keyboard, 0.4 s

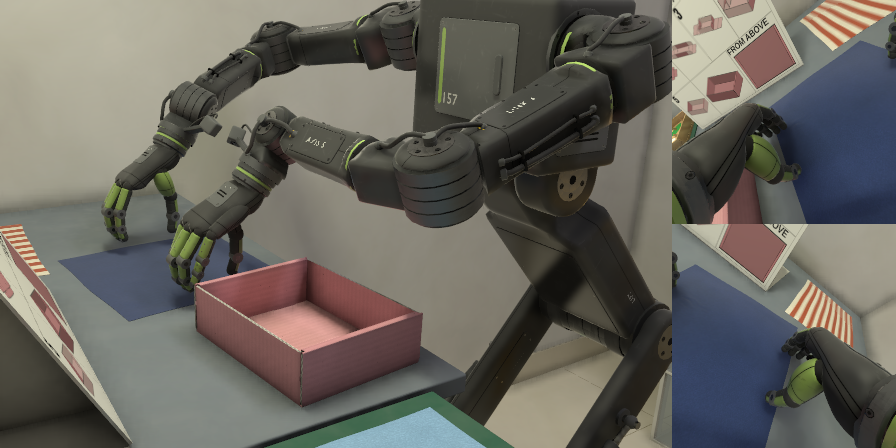R -299 403 1197, 6 100 -8, -82 0 -58, 70, tips 15 5 125, 21 89 125, 4 90 125, -13 91 122, -28 91 108. L -170 404 1018, -4 100 7, 82 -1 58, 61, tips 15 -9 124, 21 -85 125, 4 -85 125, -13 -86 122, -27 -88 110. Base. Camera 438, 1 31 95, 100 -3 0

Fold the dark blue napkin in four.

R> a4 f10 s4 q2 x18 thumb 0 9 0 index 0 -7 0 middle 0 -4 0 ring 0 -1 0 little 0 -2 0 L> f10 s1 q2
